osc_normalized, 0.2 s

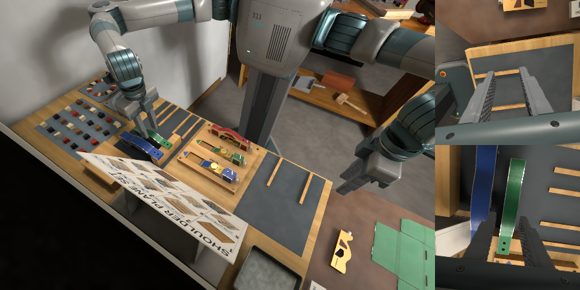R 595 -223 94, 0 0 -100, -100 1 0, 38. L 492 407 169, 0 0 -100, 100 -2 0, 40. Base. Camera 870 211 649, -51 -28 -81, -51 86 3

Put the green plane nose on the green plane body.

[-0.011, -0.038, -0.001, 0.000, 0.000, 0.000, 0.41, 0.000, 0.000, 0.000, 0.000, 0.000, 0.000, 0.38, 0.000, 0.000, 0.000]
